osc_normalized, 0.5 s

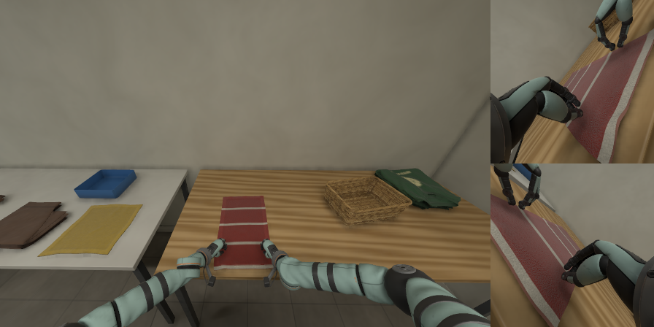R 514 -83 34, 40 14 -91, 85 31 42, 4, tips 13 31 104, 18 48 105, 3 47 105. L 516 96 34, 36 -21 -91, -79 45 -42, 4, tips 12 -31 105, 18 -48 106, 3 -48 105. Base. Head 0 30. Camera 94 0 732, 86 0 -52, 0 -100 0

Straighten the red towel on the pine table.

[0.000, 0.000, -0.079, 0.000, 0.000, 0.000, 0.91, 0.000, 0.000, 0.000, 0.000, 0.000, 0.000, 0.000, 0.000, 0.000, -0.002, -0.005, -0.079, 0.000, 0.000, 0.000, 0.90, 0.000, 0.000, 0.000, 0.000, 0.000, 0.000, 0.000, 0.000, 0.000, 0.000, 0.000, 0.000, 0.000, 0.000]
